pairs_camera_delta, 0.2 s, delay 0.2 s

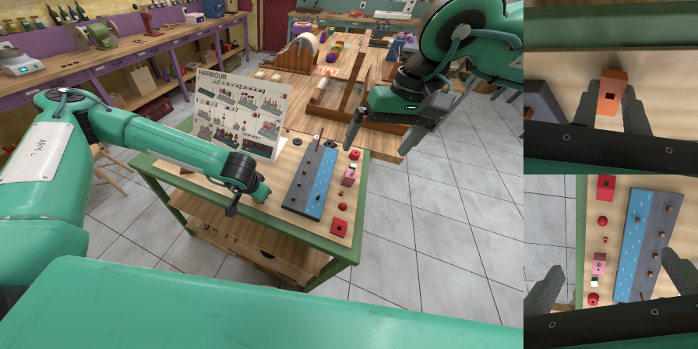R 252 -61 388, 0 65 76, -99 -10 9, 110. L -11 73 598, 21 39 90, -79 -47 39, 25. Base. Camera 541, 0 -65 -76

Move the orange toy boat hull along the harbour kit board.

R: position x=+0 y=+0 z=+0 | L: position x=+0 y=+9 z=+10 grip=-25
